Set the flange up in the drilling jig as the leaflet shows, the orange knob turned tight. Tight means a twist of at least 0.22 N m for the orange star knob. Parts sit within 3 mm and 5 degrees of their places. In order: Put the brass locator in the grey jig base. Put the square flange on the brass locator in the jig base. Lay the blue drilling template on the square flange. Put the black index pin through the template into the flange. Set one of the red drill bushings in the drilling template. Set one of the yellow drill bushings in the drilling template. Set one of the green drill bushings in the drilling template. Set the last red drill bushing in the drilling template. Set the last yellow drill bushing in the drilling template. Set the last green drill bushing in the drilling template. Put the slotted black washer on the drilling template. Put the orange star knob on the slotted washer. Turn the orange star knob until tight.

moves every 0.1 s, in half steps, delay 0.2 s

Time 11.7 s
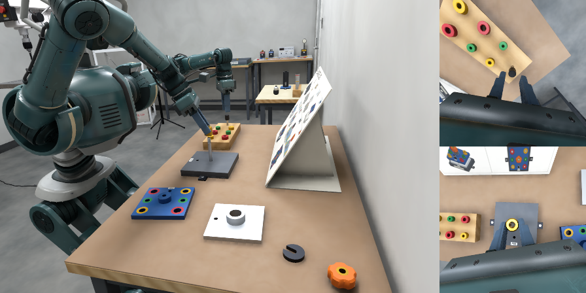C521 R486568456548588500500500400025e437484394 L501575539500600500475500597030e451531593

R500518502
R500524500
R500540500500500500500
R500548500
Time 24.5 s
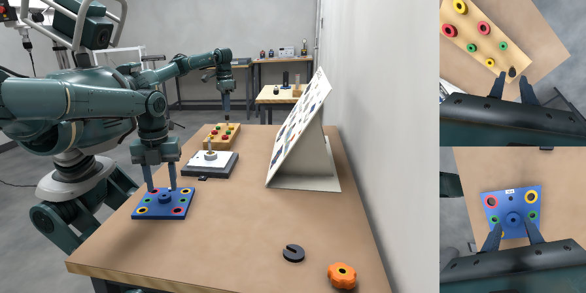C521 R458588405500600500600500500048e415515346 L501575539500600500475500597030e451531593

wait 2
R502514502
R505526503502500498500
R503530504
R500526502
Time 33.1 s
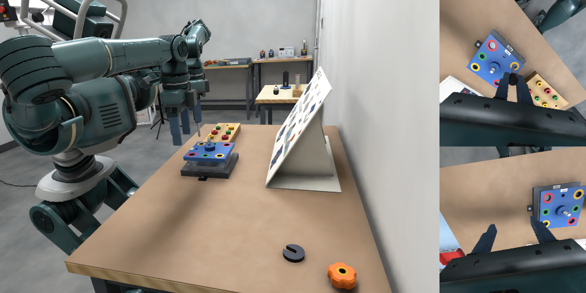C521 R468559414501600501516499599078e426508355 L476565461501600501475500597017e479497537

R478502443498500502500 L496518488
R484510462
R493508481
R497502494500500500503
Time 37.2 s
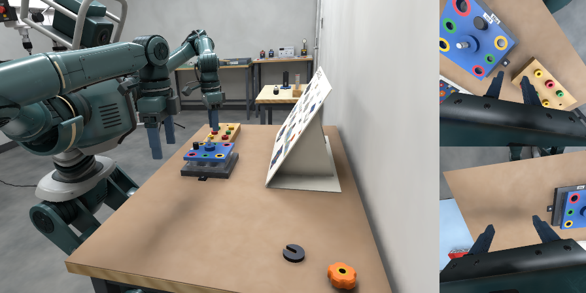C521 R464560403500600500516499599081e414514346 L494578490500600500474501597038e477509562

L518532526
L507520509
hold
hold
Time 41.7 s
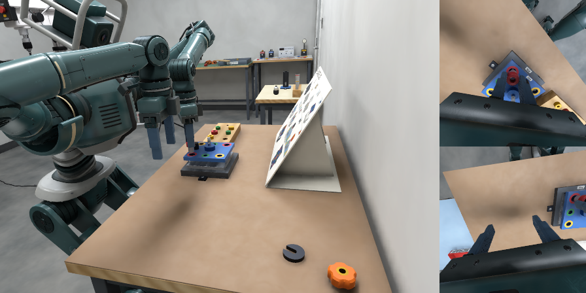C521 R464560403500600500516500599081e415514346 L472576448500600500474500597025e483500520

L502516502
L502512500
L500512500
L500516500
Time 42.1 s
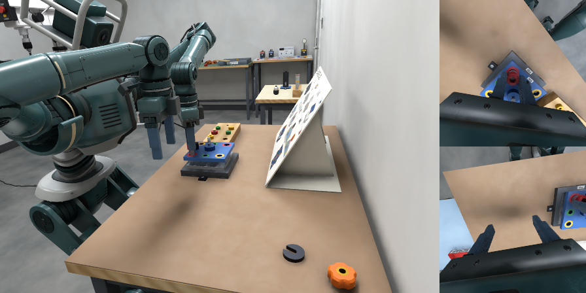C521 R464560403500600500516500599081e414514346 L473579449499600500474500597025e484501520

hold
hold
L500508502500500500510
L500508502500500500508
hold
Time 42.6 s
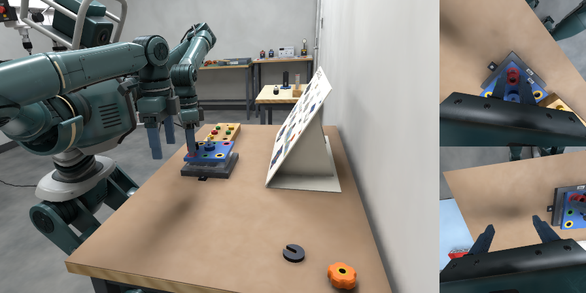C521 R464560403500600500516500599081e415514346 L473580448499600500474500597025e484502519

hold
L500498500
L500488500502500498500
L500474500503500495500
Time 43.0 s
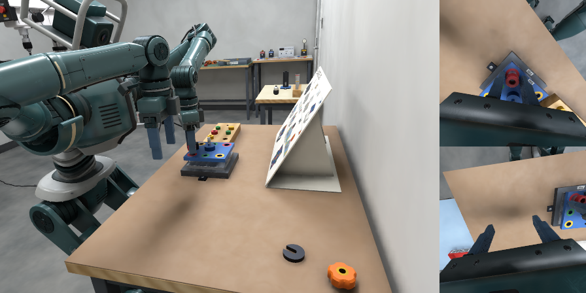C521 R464560403500600500516500599081e414514346 L473581449499600500474500597033e484502519

L500470498503500493500
L498474498503500493500
L500484500
hold
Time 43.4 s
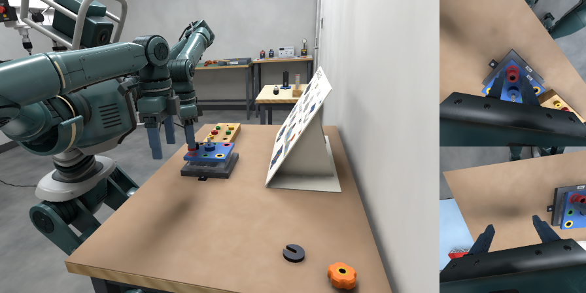C521 R464560403500600500516500599081e415514346 L473575449503600502474498597033e482498518

hold
L500502500500500500467
hold
hold
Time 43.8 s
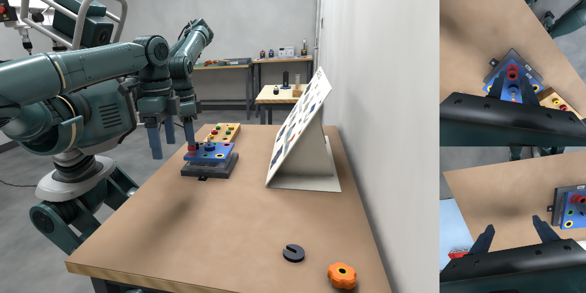C521 R464560403500600500516500599081e415514346 L473575449504600503474498597032e482498518

hold
hold
hold
L500502500
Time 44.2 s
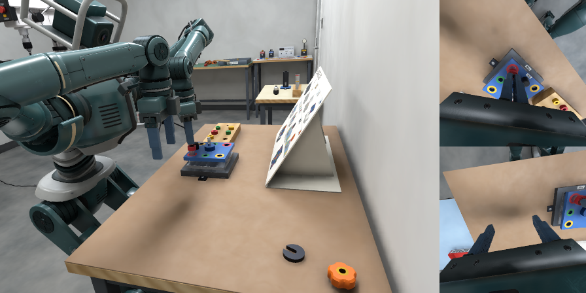C521 R464560403500600500516500599081e415514346 L473575449504600503474498597000e482498518

L500512500e499498496
L500524500
L500530500
L500534502
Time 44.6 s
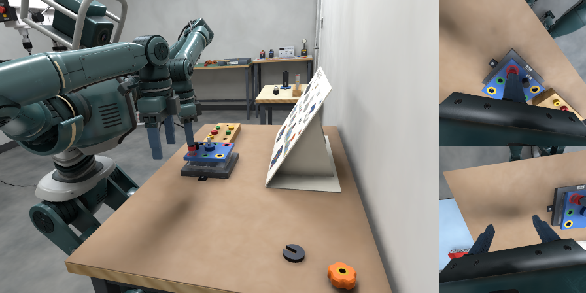C521 R464560403500600500516500599081e415514346 L473577448504600503474499597000e482498518

L502542502
L503548504
L503540504
hold
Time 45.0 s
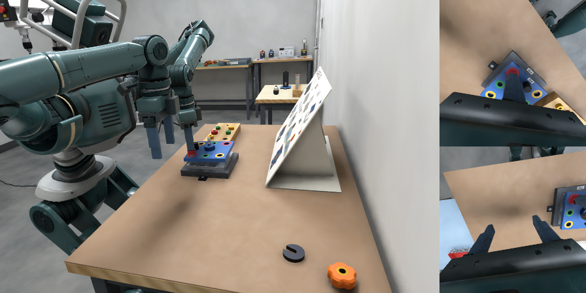C521 R463560403500600500516500599081e415514346 L472581448504600502474499597000e483500517

hold
L501506504
L501484508502500502510
L508460529500500502508
L514448553498500500512e487478568
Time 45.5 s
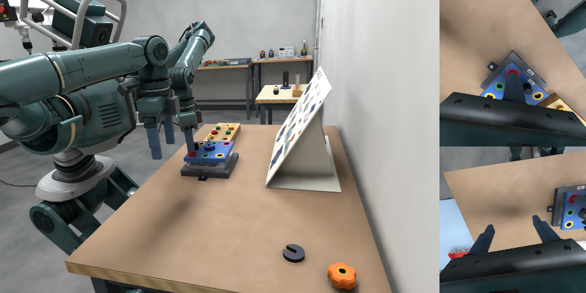C521 R464560402500600501516499599081e414514346 L473580449503600503474498597002e483500517

L517468578498500500500e488486589
L521492594500500502515e493504604
L524506600500500502500e491518606
L525512602500500502522e483526607
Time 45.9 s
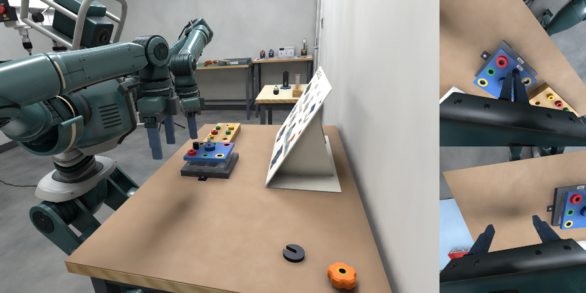C521 R464560402500600501516499599081e414514346 L476573462503600501474499597006e481498536

L525514602e476530604
L522518600500500502512e470536603
L521522592498500502500e465538594
L520526584e465542582
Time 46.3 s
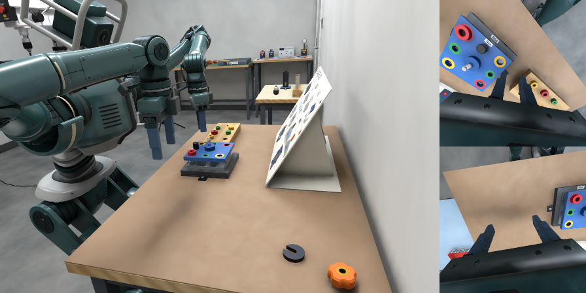C521 R464560403500600501516499599081e414514346 L481576484501600501474500597032e476505560

L514530557
L506532527
L503520510
hold
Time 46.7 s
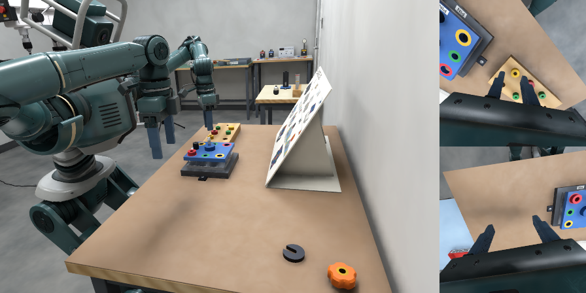C521 R464560403500600500516500599081e414514346 L484583500500600500475501597034e471513573

L500500500
hold
hold
L502512500
L502526498
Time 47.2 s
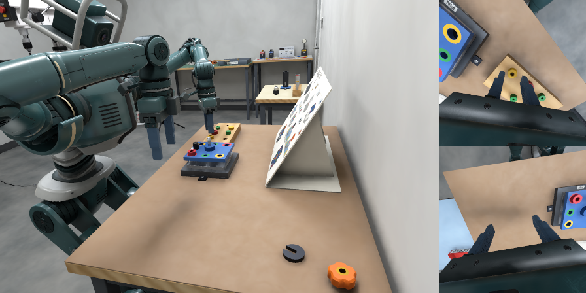C521 R464560403500600500516500599081e414514346 L484584500500600500474500597034e471513573

L500530498
L498526500
L498516500
hold
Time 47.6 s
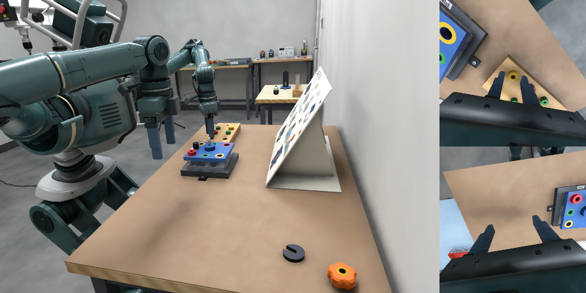C521 R464560403500600500516500599081e415514346 L485589500500600500474500597034e472515572

hold
L500500500500500500466
hold
hold
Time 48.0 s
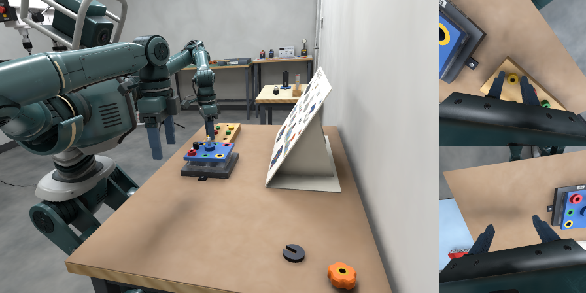C521 R464560403500600500516500599081e414514346 L484590500500600500474500597034e473516572

hold
hold
hold
L500480500
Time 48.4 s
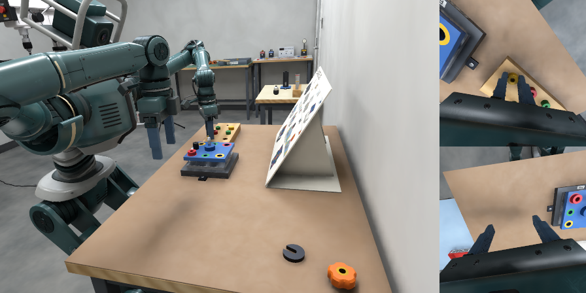C521 R464560403500600500516500599081e414514346 L484590500500600500474500597022e473516572

L501456496
L503438481e496468486
L507430461e505456465
L509442434e522456438
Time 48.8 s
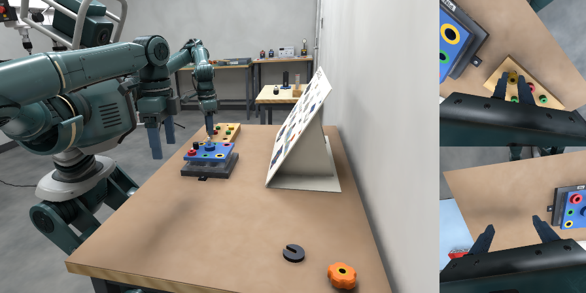C521 R464560403500600500516500599081e414514346 L485580497501600500474500597022e472512571

L514456413e533458417
L517468405e533466408
L517476403e529474407
L516478401498500500500e525480404
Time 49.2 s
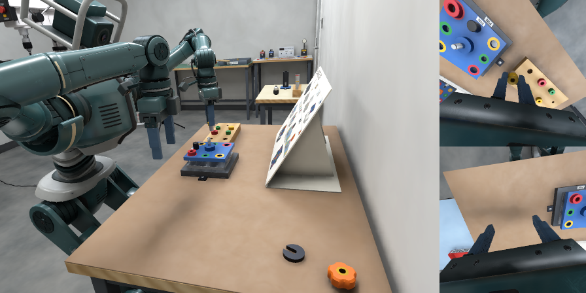C521 R464560403500600500516500599081e415514346 L488570478500600501474499597022e477503554

L516480401
L516484399
L517496403
L516516413
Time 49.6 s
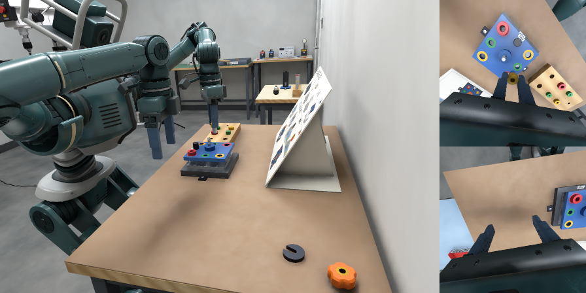C521 R464560403500600500516500599081e415514346 L491567459500600500474500597022e482500532

L512536428e508518426
L508544456e507518452
L504542485e508516483
L502526500
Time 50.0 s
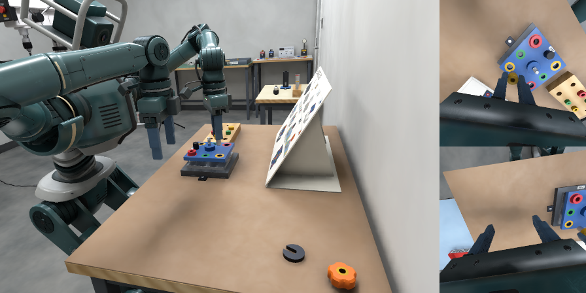C521 R464560402500600500516500599081e415514346 L494573443500600500474500597022e485503516

hold
hold
hold
hold
hold
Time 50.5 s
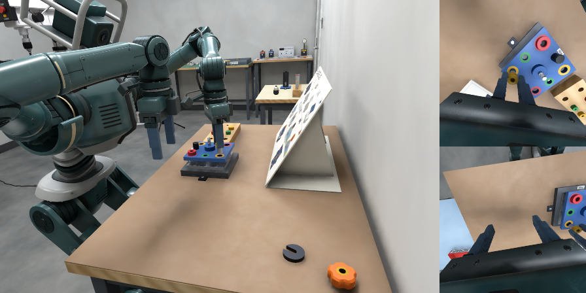C521 R464560403500600500516500599081e415514346 L494576443500600500474500597022e485505516

hold
L500506500500500502500
L500514498501500504500
L500516498501500504500
L500512500
L500512500
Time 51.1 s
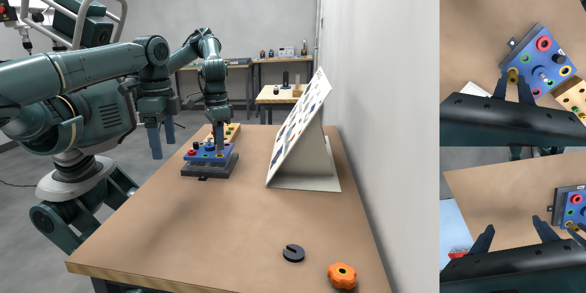C521 R464560402500600500516500599081e415514346 L494579443498600500474499597022e486506515

L500516500
hold
hold
L500508502500500500510
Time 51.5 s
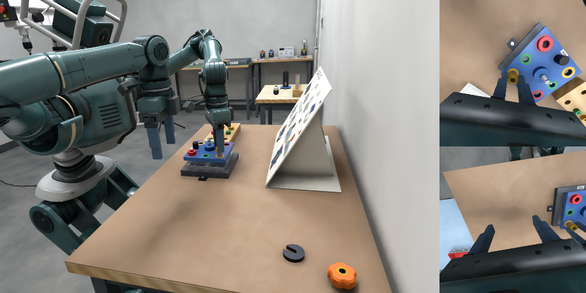C521 R464560403500600500516500599081e415514346 L494580443498600500474499597022e486507515

L500508502500500500508
L500506500
hold
L500498500
L500488500502500500500
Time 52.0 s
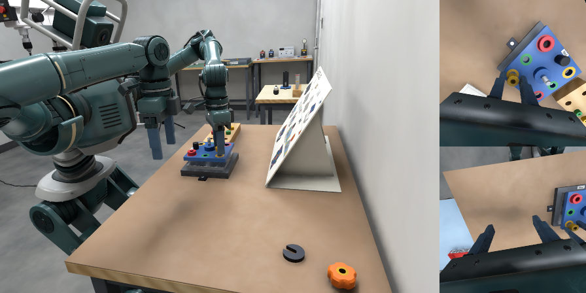C521 R464560403500600500516500599081e415514346 L494581443498600500474499597030e486507515

L500476500504500501500
L500470498506500501500
L500474500506500501500
L500486500
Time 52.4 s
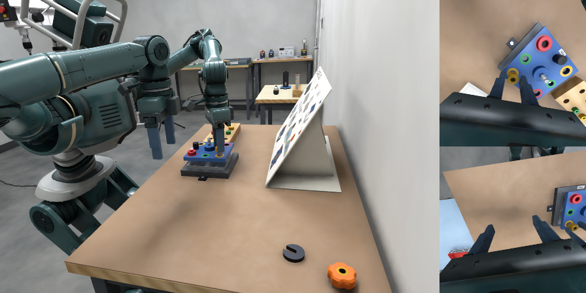C521 R464560403500600500516500599081e414514346 L494577443498600502474497597030e486506514

L500496500
hold
L500500500500500500470
hold
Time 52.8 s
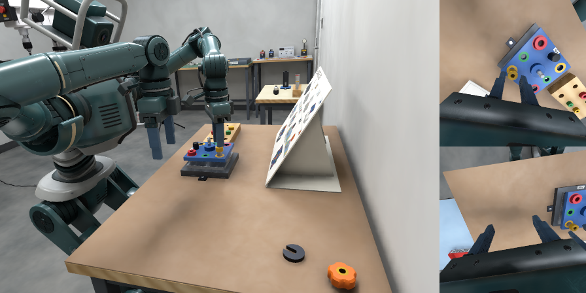C521 R464560403500600500516500599081e415514346 L494575443497600504474495597030e485505513

hold
hold
hold
hold
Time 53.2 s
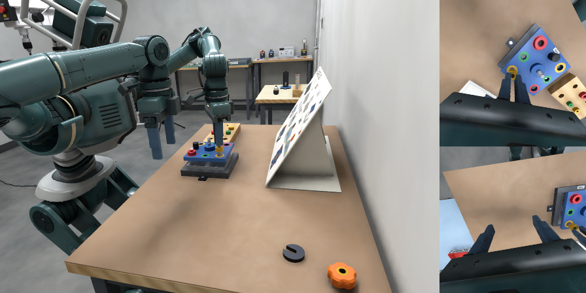C521 R464560403500600500516500599081e415514346 L494575443497600504474495597000e485505513

L500502500
L500512500
L500526500
L500532500
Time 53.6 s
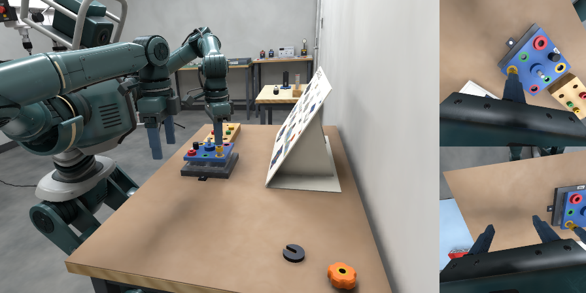C521 R464560403500600500516500599081e415514346 L494576443497600504474495596000e485506513

L500534500
L498540502
L500542502
L500534502
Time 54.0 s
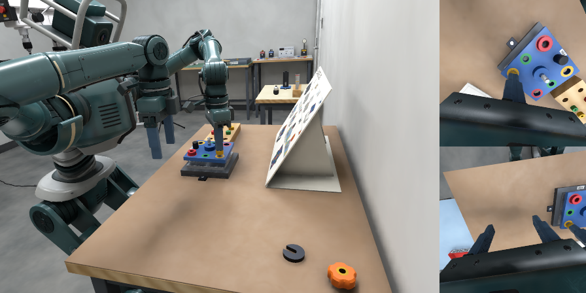C521 R463560403500600500516500599081e415514346 L494581442498600504474496596000e486508513

hold
hold
L500504502e496494501
L499484508500502500510
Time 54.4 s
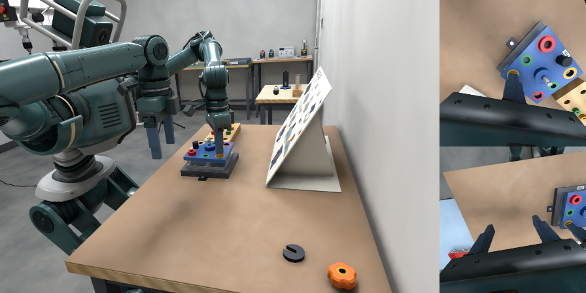C521 R463560403500600500516500599081e414514346 L494582442498600504474495596000e487509513

L503466536498504500507
L507460566498508498508
L511478589498510498500
L512494599498512498509e492492600
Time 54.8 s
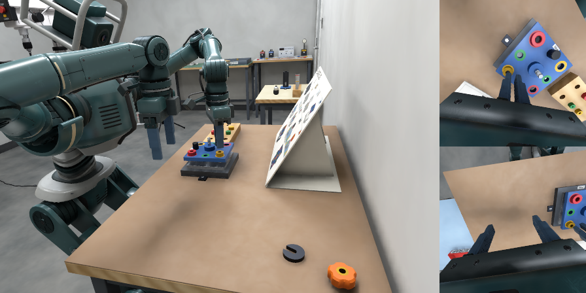C521 R464560403500600500516500599081e414514346 L495576450498600504477496597006e486505521

L513502605500512500500
L511504606500512500505
L513508605500510498500
L513508603500510498506e469518597
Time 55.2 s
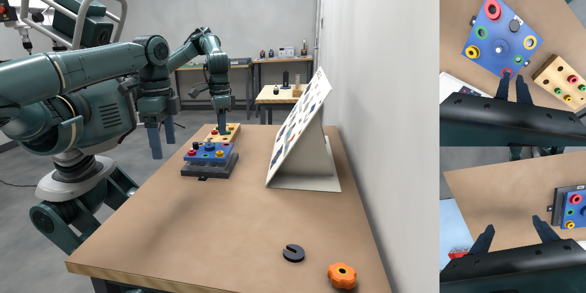C521 R464560403500600501516499599081e414514346 L498576476499600502487498599020e483506544

L511508604498510500500e463522594
L511508604498512500505e457528593
L512514599500512500500
L510518585500510500500
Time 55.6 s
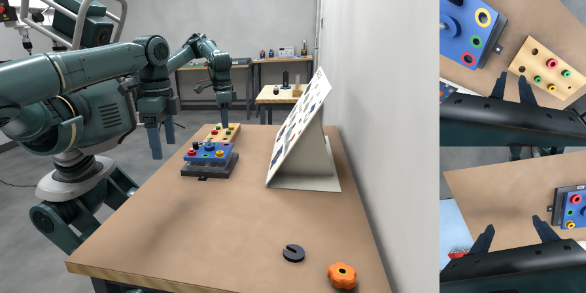C521 R464560403500600501516499599081e414514346 L500578499500600500496500600031e475511566

L506526560500506500500
L504530532
L502522512
hold
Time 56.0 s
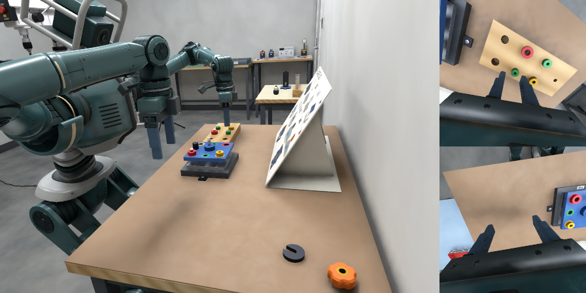C521 R464560403500600500516499599081e414514346 L501583510500600500500500600031e469518577

L500500500
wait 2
L502512500
L502526500
L502530500
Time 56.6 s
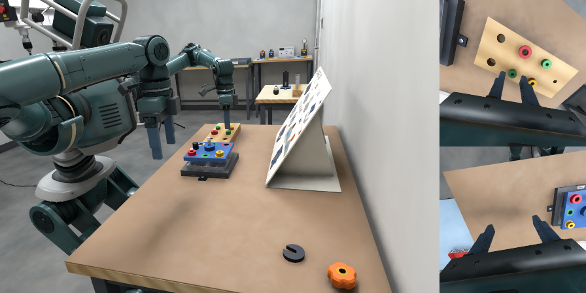C521 R464560403500600500516500599081e414514346 L501585510500600500500500600031e469519577

L500526500
L500516500
hold
hold
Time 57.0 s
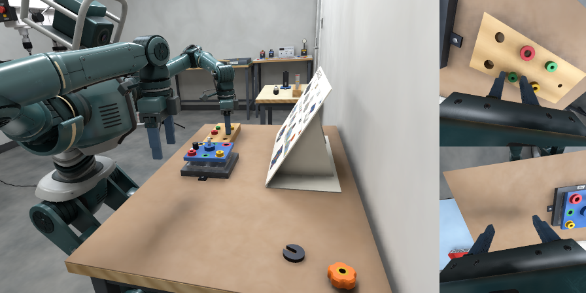C521 R464560403500600500516500599081e414514346 L502590510500600500500500600031e470521577

L500500500500502500469
hold
hold
hold
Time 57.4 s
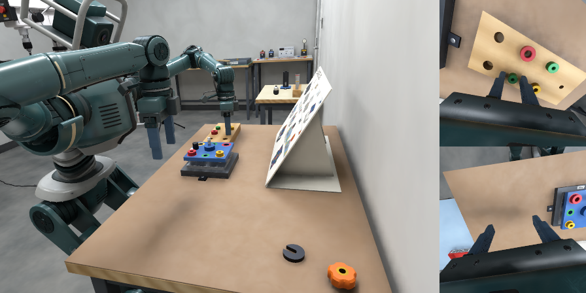C521 R464560403500600500516500599081e415514346 L502590510500600500501500600025e470521577

hold
hold
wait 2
L500480500e496486499
L497458496
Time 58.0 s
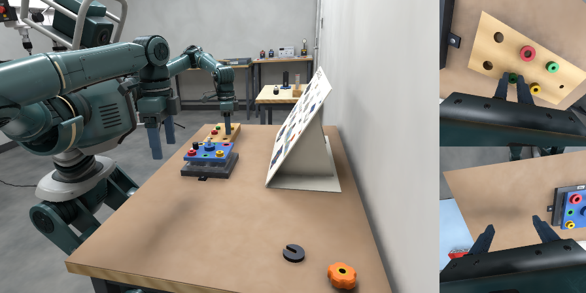C521 R464560403500600500516500599081e414514346 L502590510500600500501500600018e470521577

L493442477
L487438453
L482448430
L476460415e531456435
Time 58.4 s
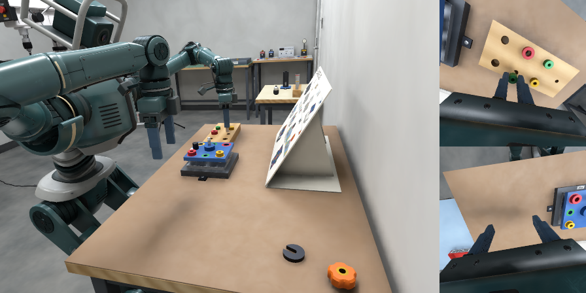C521 R464560403500600500516500599081e415514346 L500579505500600500501500600018e471515574

L473468407e532454425
L474470405e529460421
L474472405e525466418
L472474405e520470414
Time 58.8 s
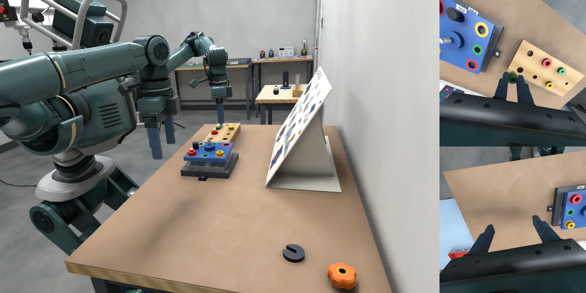C521 R464560403500600500516500599081e415514346 L494570482500600500500500600018e477505557

L473474407e514472415
L472474403e511476410
L474484403e507482408
L475498407
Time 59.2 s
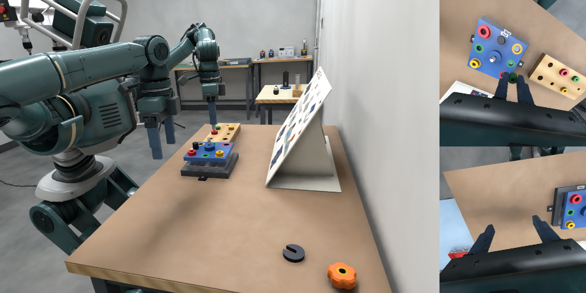C521 R464560403500600500516500599081e415514346 L488564461500600501500499600018e481499538

L479526422
L484550442
L492554469
L499544490
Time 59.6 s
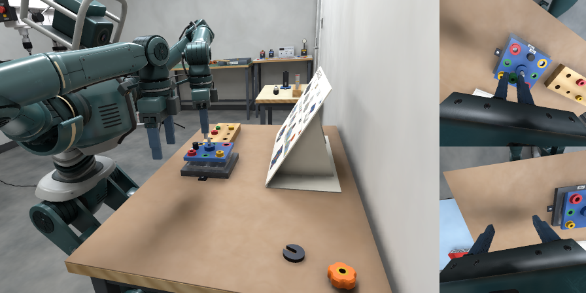C521 R464560402500600500516500599081e415514346 L484570446500600500500500600018e483500520

L500526500
L500508500
hold
hold
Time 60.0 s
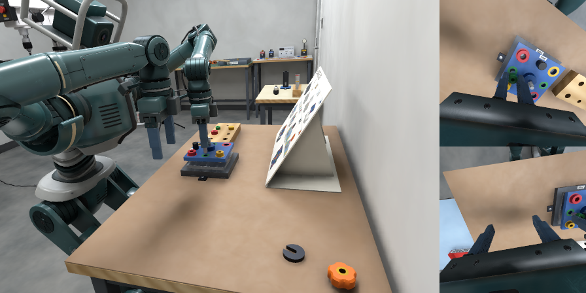C521 R464560403500600500516500599081e415514346 L484576445500600500500500600018e484503518

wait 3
L500506500500500502500
L498514500501500504500
L498516498e501502496
L500512498
L500512500
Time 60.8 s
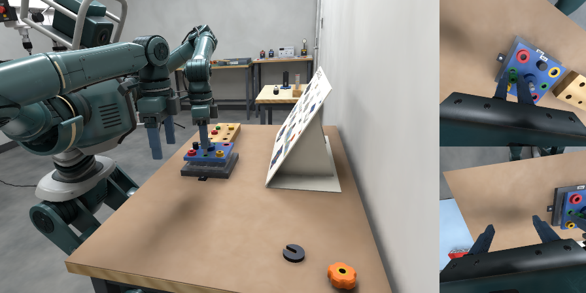C521 R464560403500600500516500599081e415514346 L483578445498600500500500600018e485504517

L500514502
L500512502
hold
hold
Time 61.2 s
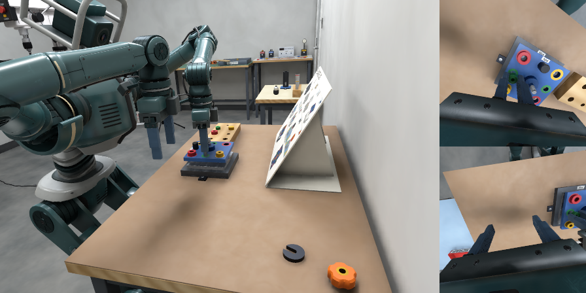C521 R464560403500600500516500599081e415514346 L483579445499600500500500600018e485504517

L500510502500500500510
L500508502500500500509
L500506500
hold
L500494500502500500500
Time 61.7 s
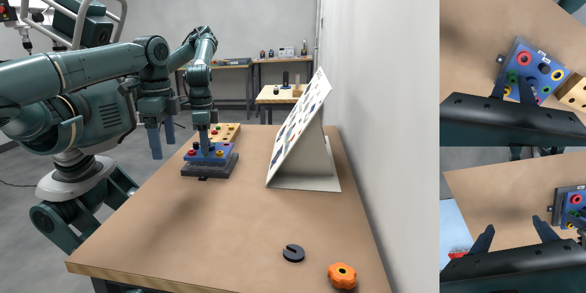C521 R464560402500600500516500599081e414514346 L483581445499600500500500600027e485504517

L500482500504500499500
L498476498504500497500
L498476500504500497500
L500482500504500497500
